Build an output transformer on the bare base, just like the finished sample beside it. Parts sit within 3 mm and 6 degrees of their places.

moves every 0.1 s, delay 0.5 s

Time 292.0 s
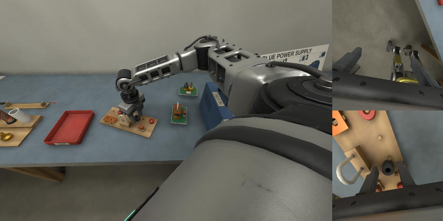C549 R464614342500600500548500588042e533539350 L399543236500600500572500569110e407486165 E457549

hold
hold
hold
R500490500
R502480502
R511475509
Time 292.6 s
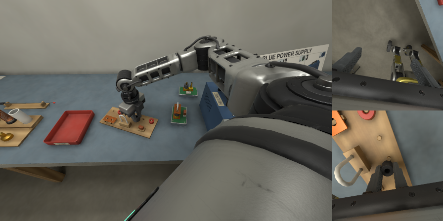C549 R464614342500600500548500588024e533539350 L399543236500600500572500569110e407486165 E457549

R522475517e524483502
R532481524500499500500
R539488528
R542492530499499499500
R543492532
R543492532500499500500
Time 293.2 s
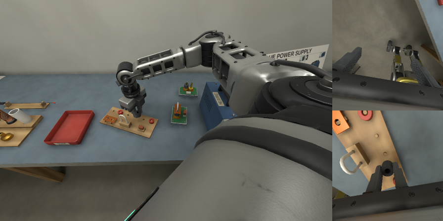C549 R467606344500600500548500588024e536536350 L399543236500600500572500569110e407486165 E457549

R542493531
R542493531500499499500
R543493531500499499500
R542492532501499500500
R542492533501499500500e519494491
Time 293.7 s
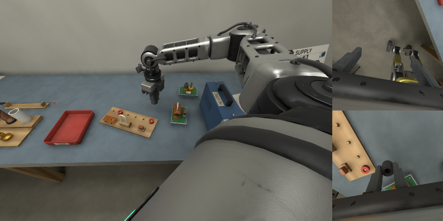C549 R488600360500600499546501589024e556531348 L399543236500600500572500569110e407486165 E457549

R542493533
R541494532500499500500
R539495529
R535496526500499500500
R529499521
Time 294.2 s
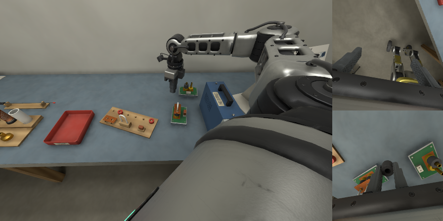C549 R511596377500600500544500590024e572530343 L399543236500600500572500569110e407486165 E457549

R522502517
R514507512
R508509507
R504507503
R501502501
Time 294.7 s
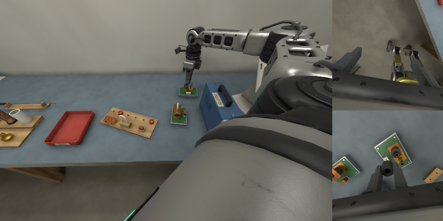C549 R531594393499600499543501590024e578529339 L399544236500600500572500569110e407486165 E457549

hold
hold
hold
R499502501500499499500
R499505503501499500500
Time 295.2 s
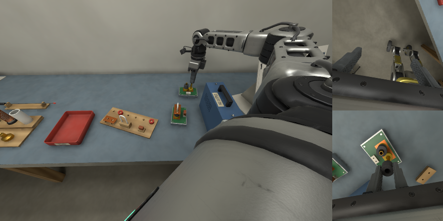C549 R537597397500600499543501590024e578530339 L399544236500600500572500569110e407486165 E457549

R499506502
R500507501500500500500
R501511500
R500516501
R500518501
R499516501
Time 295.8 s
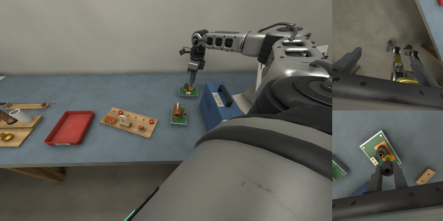C549 R536599398500600500542500591024e577530340 L399544236500600500572500569110e407486165 E457549

R499513501
R499509501
R499504501
hold
hold
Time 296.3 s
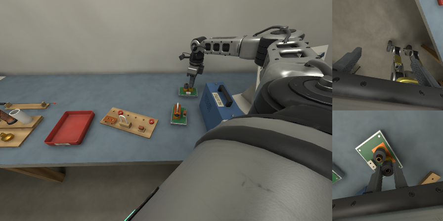C549 R536606398500600500542500591024e575532341 L399544236500600500572500569110e407486165 E457549

R500500501
hold
hold
hold
R500500500
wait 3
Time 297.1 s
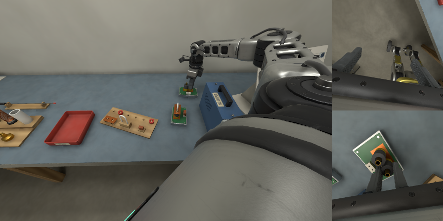C549 R537608398500600500542500591024e575533341 L399544236500600500572500569110e407486165 E457549

R500500500500500500515
R500500500500500500509
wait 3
R500495500
R500486500
R497474499
R493466497500500500505
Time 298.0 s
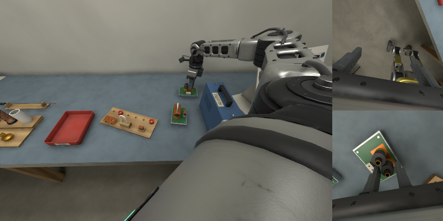C549 R536608398500600500542500591033e575533341 L399544236500600500572500569110e407486165 E457549

R481472490
R465487483500499500500
R454498478500498500500
R452503476
R452505475500499500500
R451505474500498500504
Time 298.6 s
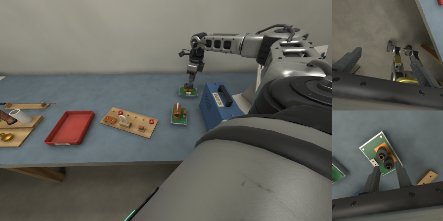C549 R535599398500600500542500591038e577531340 L399544236500600500572500569110e407486165 E457549

R450504474e474500511
R452503475499499500500
R453503476500498500500
R454505476
R453504475500499501500
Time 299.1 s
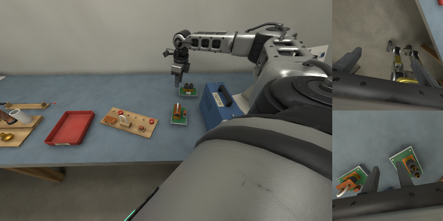C549 R513596386500600501540499592038e570531343 L399544236500600500572500569110e407486165 E457549

R452504474499498501505
R452503474
R452503475500499500500e457501502
R453504475501499500500
R453504474500498501500
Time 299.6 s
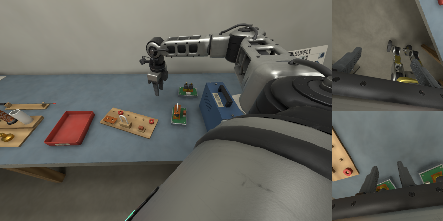C549 R487599373501600501537499593042e554533349 L399544236500600500572500569110e407486165 E457549

R454504474500498501500
R454504474
R456505476500499500504
R460507479500498500500
R468508483
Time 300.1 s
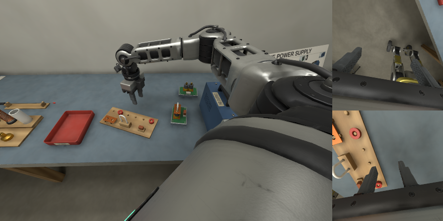C549 R462600359500600500535499594047e532534350 L399543236500600500572500569110e407486165 E457549

R476508488500499501497
R484510492
R489511495
R494509498
hold
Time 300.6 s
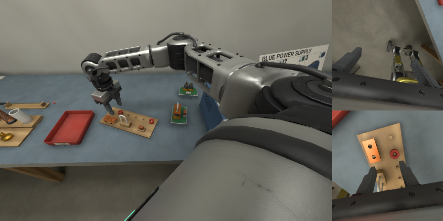C549 R438603346500600500532500595051e510537344 L399543236500600500572500569110e407486165 E457549

hold
R500500500
hold
R500501500
R501504500
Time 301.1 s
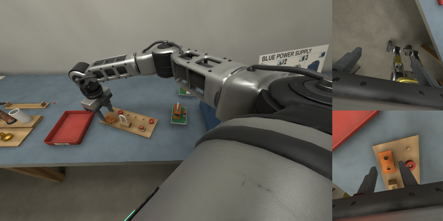C549 R430608341500600500531500595048e501540339 L399543236500600500572500569110e407486165 E457549

R501506499500500501500
R501506499
R501505499
R500504500
R500504500
R500504500
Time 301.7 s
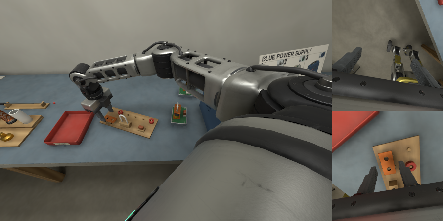C549 R430608341499600500531500595048e501540339 L399543236500600500572500569110e407486165 E457549

R500504499
R500504499
R500504500
R500504501
R500504500
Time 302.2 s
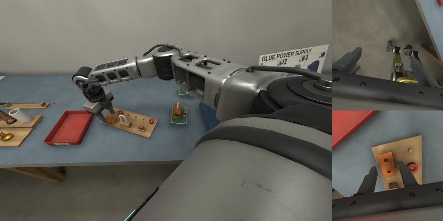C549 R430611341499600500531500595048e502541339 L399543236500600500572500569110e407486165 E457549

R500503500
R500503500
hold
R500501500
hold
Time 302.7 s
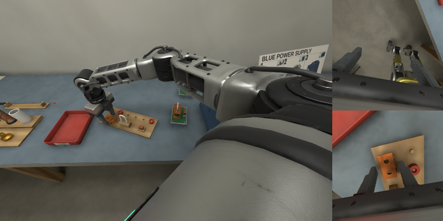C549 R430613341499600500531501595048e501542339 L399543236500600500572500569110e407486165 E457549

hold
R500500500500500501476
R499501500
hold
hold
hold
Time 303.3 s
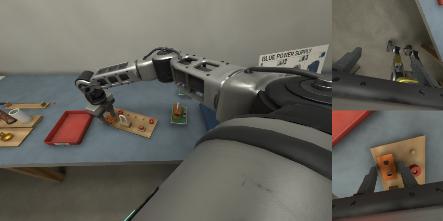C549 R430615341499600500531500595048e501543339 L399543236500600500572500569110e407486165 E457549

hold
R501490500
R503481502
R514477510501499500500
R528481516500498499500
R539487523500497499500
R545493526499497499500
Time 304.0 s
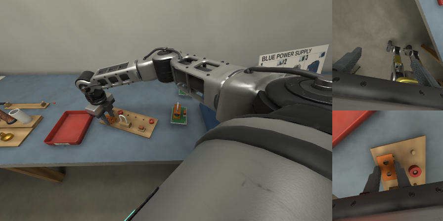C549 R430615341498600500531501595032e501543339 L399543236500600500572500569110e407486165 E457549

R548495527499497500500
R548494526500497500500
R548494525500497499500e543491507
R548495525500497499500e541491504
R548495526500497499500
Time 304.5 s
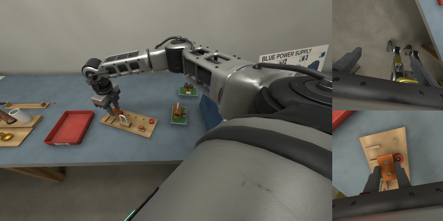C549 R440605347498600501529500596032e512538345 L399543236500600500572500569110e407486165 E457549

R548494526500497499500
R547494526500497499500
R547495525500497500500
R547495526500497500500
R548495526500497499500
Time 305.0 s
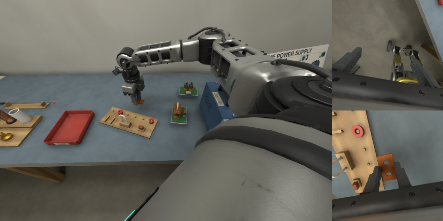C549 R466602361498600500523500597032e537534350 L399543236500600500572500569110e407486165 E457549

R548495527500497499500
R548495527500497499500
R548495526500497499500e522494491
R546495524500497500500
R542496523500497500500
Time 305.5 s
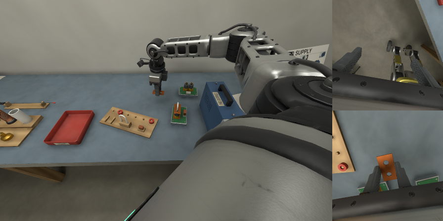C549 R491599375499600500518500598032e558532348 L399543236500600500572500569110e407486165 E457549

R538499521500497499500
R530501518
R524504513500499500500
R516507509
R510509506
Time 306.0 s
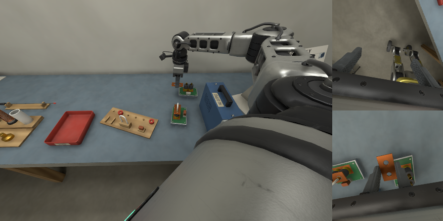C549 R517597390500600500512500599032e571531343 L399544237500600500572500569110e407486165 E457549

R504507503
hold
hold
hold
R500501499
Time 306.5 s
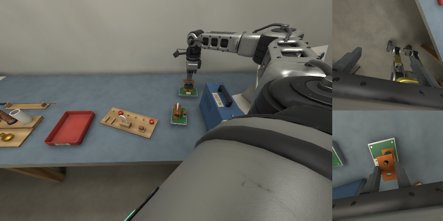C549 R532599398500600500509500600032e574531341 L399544236500600500572500569110e407487165 E457549

R499504499
R499506499500500501500
R499506500
R500505500
R499504500
R499504500
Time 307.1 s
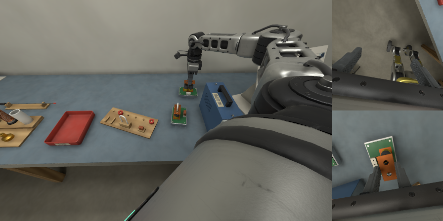C549 R533601399500600500509500600032e574532341 L399544236500600500572500569110e407487165 E457549

R499505500
R500505500
R500505499
hold
R500503499
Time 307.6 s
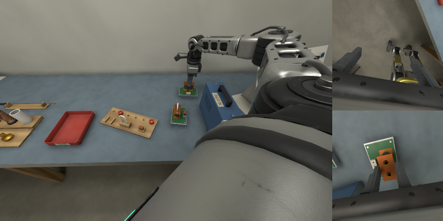C549 R533603399499600500509500600032e574532341 L399544236500600500572500569110e407487165 E457549

hold
hold
R500500500500500500500
hold
hold
